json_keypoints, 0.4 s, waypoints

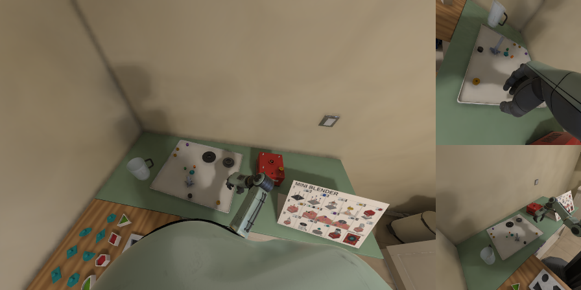R 370 -300 125, 0 -1 -100, 94 33 0, 30, tips 19 32 149, 31 80 150, 8 81 150, -13 49 79. Base. Head -29 49. Camera 98 -37 953, 57 -31 -76, -48 -88 0
{"arm": {"points": [369.5, -298.5, 244.8, 346.5, -307.8, 124.8, 393.3, -291.6, 124.8], "thumb": [19.4, 31.9, 148.7], "index": [30.8, 80.5, 149.9], "middle": [7.7, 80.7, 149.7], "ring": [-13.5, 48.6, 79.5]}, "base": [0.0, 0.0, 0.000], "head": [-0.499, 0.861]}

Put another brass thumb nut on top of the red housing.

{"arm": {"points": [378.9, -210.5, 213.3, 357.7, -223.2, 93.3, 400.9, -198.9, 93.3], "thumb": [19.6, 32.0, 148.8], "index": [30.8, 80.4, 149.9], "ring": [-13.6, 49.1, 78.7]}}
